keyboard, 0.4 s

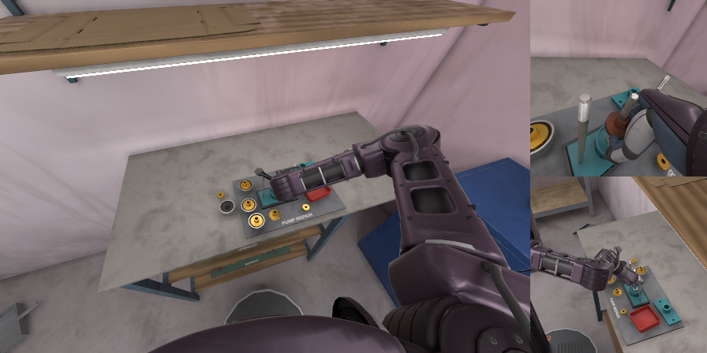R 45 527 385, -31 92 24, 61 0 79, 21, tips 12 16 92, 15 63 92, 5 37 54, -8 34 48, -18 34 44. Base. Head -7 52. Camera 1521, 0 78 62, 100 0 0

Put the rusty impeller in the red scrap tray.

> d1 r55 x15 thumb 1 1 -1 index 0 -1 0 ring 0 1 -1
